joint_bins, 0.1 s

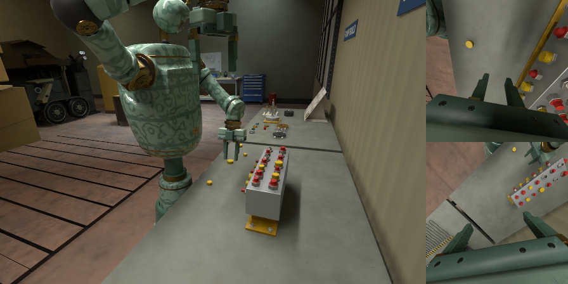R joints 142 59 -114 103 -110 131 -161, 382 -333 1383, 0 0 -100, 42 91 0, 110. L joints 44 7 -67 101 87 -119 27, 332 -63 1020, -1 -22 -98, 100 -1 0, 35. Torso joints 494. Base. Camera 588 -859 1395, -36 87 -34, 93 37 -4

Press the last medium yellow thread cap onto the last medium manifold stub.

128 128 128 128 128 128 128 255 121 131 121 133 120 132 123 82 128 128 128 128
